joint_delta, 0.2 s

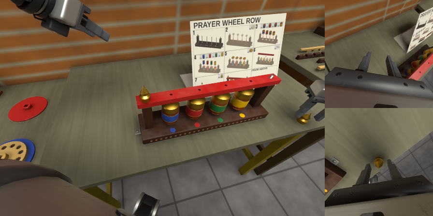R joints 80 38 -80 58 -99 89 13, 570 -316 797, 0 0 -100, 10 -99 0, 46. L joints 119 93 -91 131 -96 73 31, 413 338 1017, 70 -10 -71, -15 -99 -1, 42. Torso joints 297. Base. Head 22 49. Camera 112 29 1167, 61 25 -75, 38 -93 0

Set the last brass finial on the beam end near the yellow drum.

R484497497493496482497500 E501500
